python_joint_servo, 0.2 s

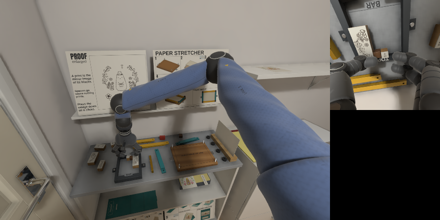R joints 107 18 -113 105 -66 3 103, 747 32 42, 13 4 -99, 28 96 8, 30, tips 0 -27 159, 15 25 160, -15 25 160. Torso joints 597. Base. Head -16 28. Camera 145 -28 640, 85 -24 -47, -27 -96 0
arm.servo_j([1.864, 0.306, -1.980, 1.833, -1.143, 0.056, 1.800])
arm.gripper.move(0.030)
arm.move_thumb(0.000, -0.027, 0.159)
arm.move_index(0.015, 0.025, 0.160)
arm.move_middle(-0.015, 0.025, 0.160)
torso.move(0.597)
base.move(0.000, 0.000, 0.000)
head.move(-0.271, 0.485)

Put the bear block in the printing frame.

arm.servo_j([1.889, 0.294, -1.981, 1.834, -1.150, 0.063, 1.705])
arm.gripper.move(0.068)
arm.move_thumb(0.000, -0.048, 0.174)
arm.move_index(0.015, 0.049, 0.178)
arm.move_middle(-0.015, 0.048, 0.178)
